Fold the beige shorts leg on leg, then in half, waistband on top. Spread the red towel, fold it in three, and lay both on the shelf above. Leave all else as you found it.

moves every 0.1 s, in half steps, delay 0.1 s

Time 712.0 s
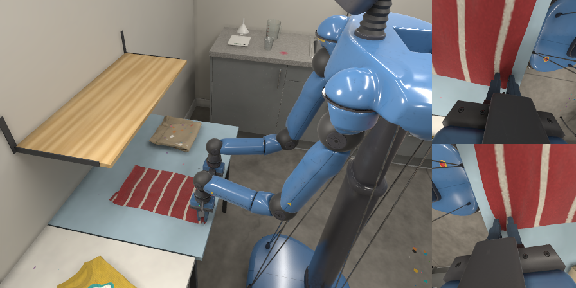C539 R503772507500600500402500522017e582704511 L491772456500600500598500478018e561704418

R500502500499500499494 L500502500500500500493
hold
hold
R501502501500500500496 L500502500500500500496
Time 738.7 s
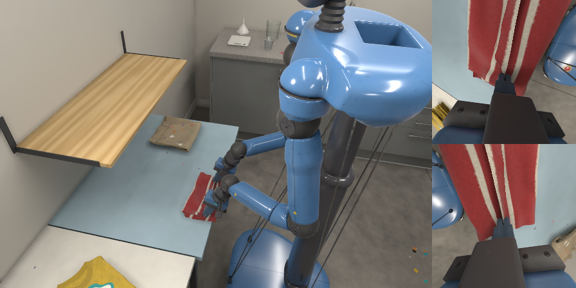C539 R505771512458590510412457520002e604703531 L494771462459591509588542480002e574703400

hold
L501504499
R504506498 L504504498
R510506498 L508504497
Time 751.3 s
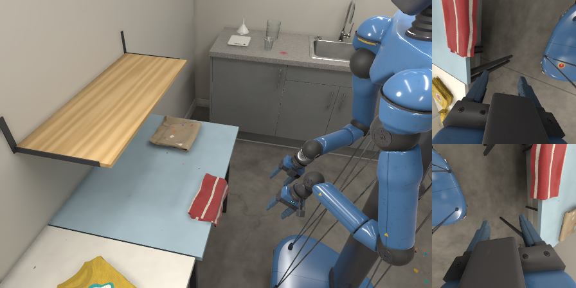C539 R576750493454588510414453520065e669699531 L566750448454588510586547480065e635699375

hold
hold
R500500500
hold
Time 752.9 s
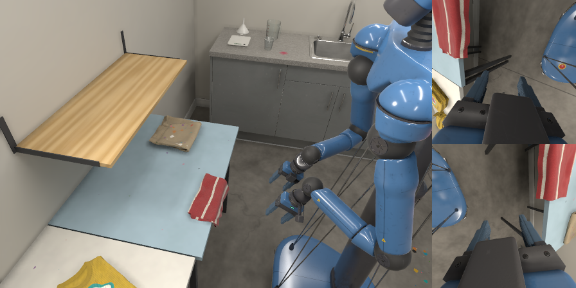C539 R575759494454588510414453520065e670706530 L565759448454588510586547480065e635707375

R501538499e500540500 L500538500e500540500
R500538500e500540500 L500538500e500540500
R500538500e500540500 L500538500e500540500
R500538500e500540500 L500538500e500540500
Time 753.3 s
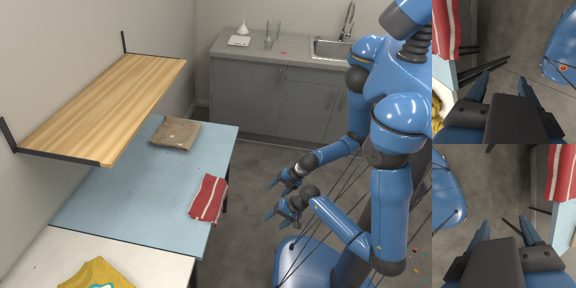C539 R576769493454588510414453520065e670715530 L565769448454588510586547480065e635716375

R500540500e500540500 L500540500e500540500
R500540500e500540500 L500540500e500540500
R500538500e500540500 L500538500e500540500
R500538500e500540500 L500538500e500540500
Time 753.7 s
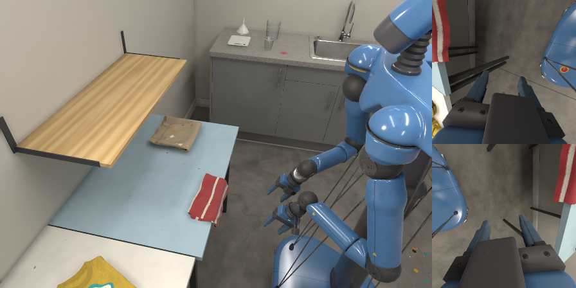C539 R576778494454588510414453520065e670724530 L565778448454588510586547480065e635725375

R500534500e500540500 L500534500e500540500
R500524500e500538500 L500524500e500538500
hold
hold
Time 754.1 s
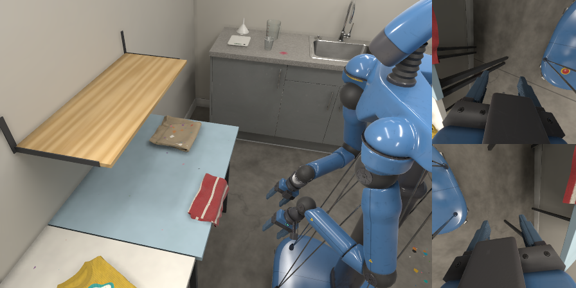C539 R575785494454588510414453520065e670733530 L565785448454588510586547480065e635733375

hold
hold
R500502500 L500502500
hold
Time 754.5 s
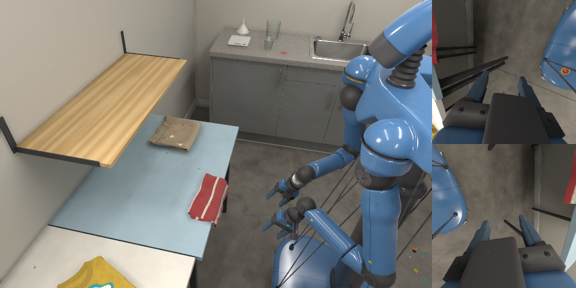C539 R576785494454588510414453520065e670734530 L565785448454588510586547480065e635734375

R492500503500500506500 L493500502500500506500
R482500505503500514500 L483500503503500514500
R472498506505500521500 L470500505506500522500
R463498507506498528503 L462498508506502528503
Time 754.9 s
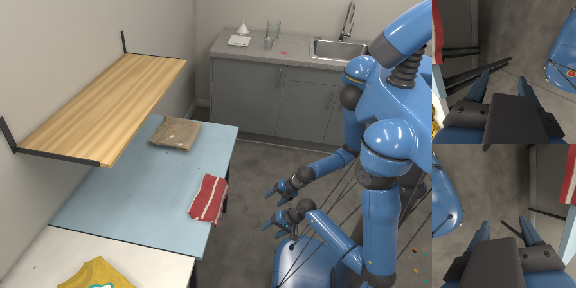C539 R573786494448585511417447519065e670733531 L563786449448585511583553481065e635734374

R456496508507498534500 L459496508508502532500
R456496508507498534504 L459496508508502532504
R459496508507498534500 L459496508508502532500
R459494508507498534500 L459494508509500534500
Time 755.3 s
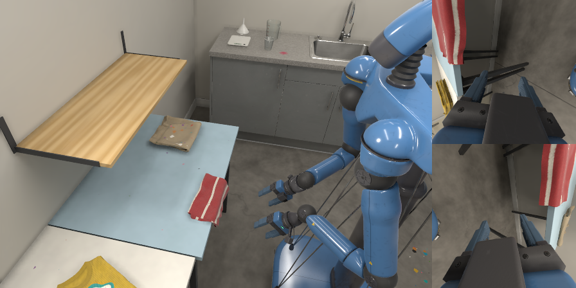C539 R563785496429569515433427515069e670733532 L553785451430569517567572484069e635733373

R459494508507498534500 L459494508509500534500
R459494508507500534500 L459494508508502532500
R461494507507500534500 L459494508508502532500
R461494507508498532503 L461494507508502532503
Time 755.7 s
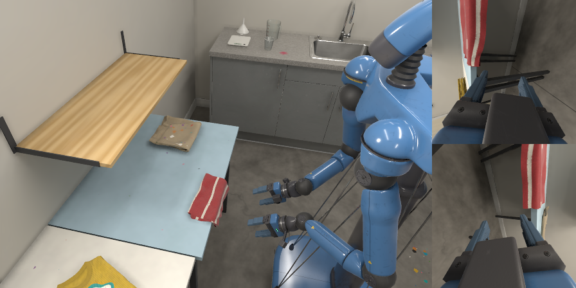C539 R554784498414547517454412510069e669734531 L544784453415548521547588489069e635734374

R462494508508498532500 L461494507508502532500
R462492508507498534504 L462494508508500532504
R462492508505498532500 L462492508509500534500
R462492508505500532500 L463492507508502535500
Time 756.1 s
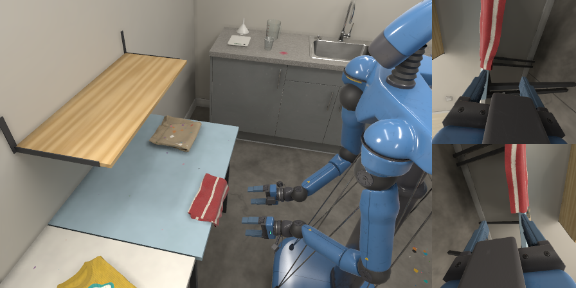C539 R546782500404524517477403504073e666736527 L536783455406524524524597494073e634736380

R463492507507500534500 L463492507507502534500
R465492505507498534500 L465492508508502532500
R470494505506498528503 L471492508508500527500
R477494503505498521500 L479494505506500520503
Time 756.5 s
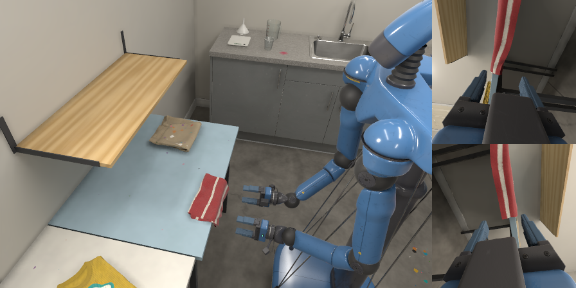C539 R538781501401499517501400500076e658739520 L528781456404499526499600500073e630739389

R489496500 L489496503503502511500
R497498500500500503500
hold
hold
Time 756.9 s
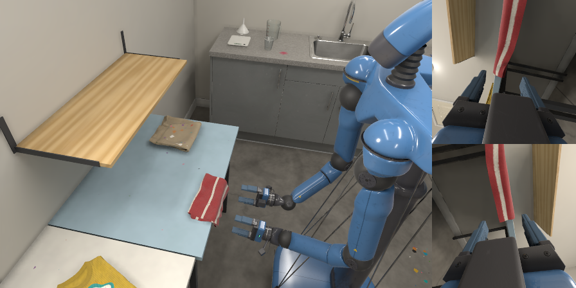C539 R535781501402491516508400498076e654740517 L525781457404491527492600502076e627740394

hold
hold
R496498502501500501500 L494498503
R489494503500500503505 L490494505500500503505
